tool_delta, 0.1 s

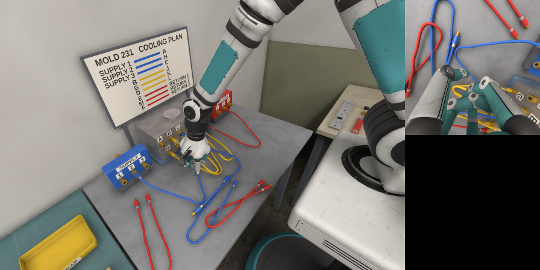R -80 530 460, -17 99 -3, -24 -1 97, 29, tips 0 -23 147, -15 4 119, 13 18 147, -13 18 147, 21 7 91. Base. Camera 678, -6 63 77, 100 9 0

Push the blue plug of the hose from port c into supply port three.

R501454517506498468499t500500500i498501497m500500500r500500500l500499503 B500500500
